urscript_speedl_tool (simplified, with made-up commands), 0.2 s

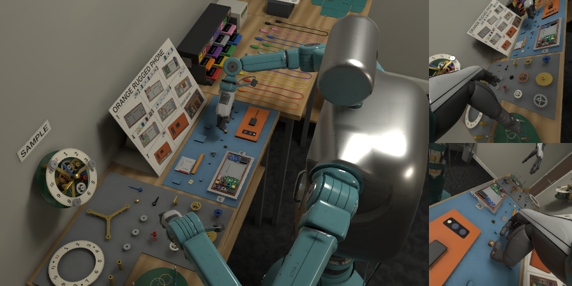R 28 1218 1213, 0 100 0, -37 0 -93, 8, tips 18 31 106, 18 63 107, 7 44 74. L -111 1103 668, 0 100 0, 50 0 -87, 96, tips 15 12 123, 21 -106 124, 4 -106 125. Base. Camera 1253, -1 73 68, 100 1 0

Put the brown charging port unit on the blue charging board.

right: speedl(in_tool([0.005, 0.004, 0.055, 0.00, 0.00, 0.00]), a=5)
right: rq_move(235)
right: set_thumb([0.000, 0.000, 0.000])
right: set_index([0.000, 0.000, 0.000])
right: set_middle([0.000, 0.000, 0.000])
left: speedl(in_tool([0.000, 0.000, 0.000, 0.00, 0.00, 0.00]), a=5)
left: rq_move(0)
left: set_thumb([0.000, 0.000, 0.000])
left: set_index([0.000, 0.000, 0.000])
left: set_middle([0.000, 0.000, 0.000])
set_base([0.000, 0.000, 0.00])
